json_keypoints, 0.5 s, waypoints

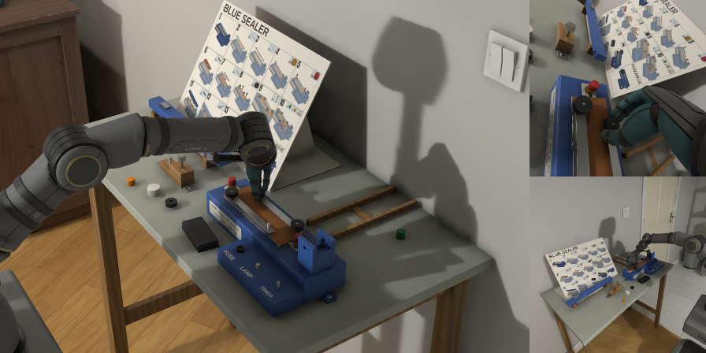R 635 26 81, 0 0 -100, 70 72 0, 25, tips 13 21 105, 18 58 105, 3 58 105. Base. Camera -109 -1179 1018, 45 71 -54, 85 -53 0
{"arm": {"points": [635.6, 26.5, 201.0, 619.6, 10.3, 81.0, 650.9, 42.7, 80.9], "thumb": [13.2, 20.5, 104.6], "index": [17.6, 58.3, 105.4], "middle": [3.5, 58.2, 105.5]}, "base": [0.0, 0.0, 0.000]}

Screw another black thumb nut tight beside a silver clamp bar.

{"arm": {"points": [635.5, 26.7, 200.9, 627.8, 19.0, 80.9, 642.6, 34.3, 80.9], "thumb": [16.2, 52.6, 91.9], "index": [16.8, 35.8, 97.7], "middle": [3.4, 44.3, 100.7]}}
